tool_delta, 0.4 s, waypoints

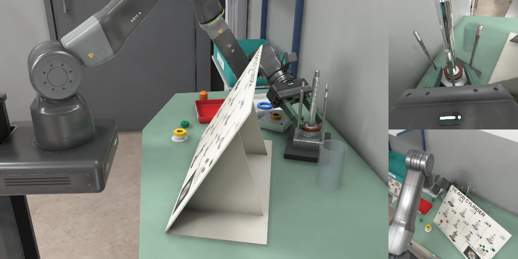R 286 453 977, 40 50 -77, -89 0 -46, 54. Base. Camera 531, -1 44 90, 100 2 0

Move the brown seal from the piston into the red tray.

R503500507500500500460 B500500500
